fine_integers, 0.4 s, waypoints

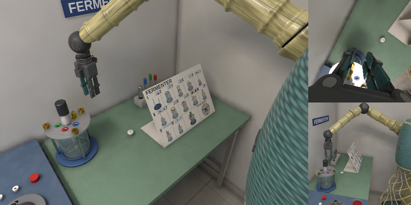R 901 -86 269, 0 0 -100, -100 -1 0, 30. Base. Camera 208 408 784, 46 -66 -59, -83 -56 -2
90116,-8577,26898,-22292,22094,-33,2954,0,0,0

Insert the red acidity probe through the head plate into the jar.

88286,-23609,25501,-21594,22821,-82,3253,-10,3,1
